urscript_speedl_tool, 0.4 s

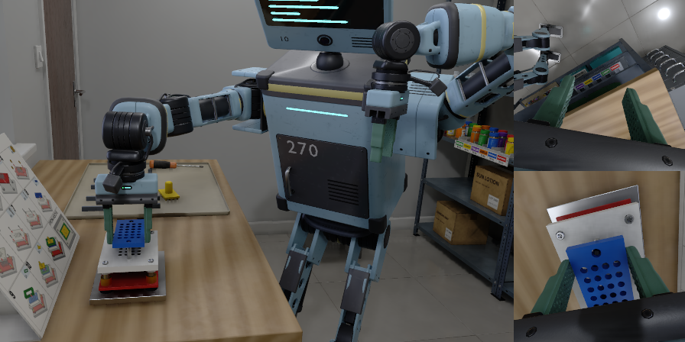R -231 378 862, 0 100 0, -98 0 -19, 59. L 250 196 894, 0 100 -1, -53 -1 -85, 56. Base. Camera 491, 1 26 96, 100 -5 0

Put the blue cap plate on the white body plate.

speedl(in_tool([-0.001, -0.002, 0.054, 0.00, 0.00, 0.00]), a=5) # right
rq_move(142) # right
speedl(in_tool([0.000, 0.000, 0.000, 0.00, 0.00, 0.00]), a=5) # left
rq_move(126) # left
set_base([0.000, 0.000, 0.000])
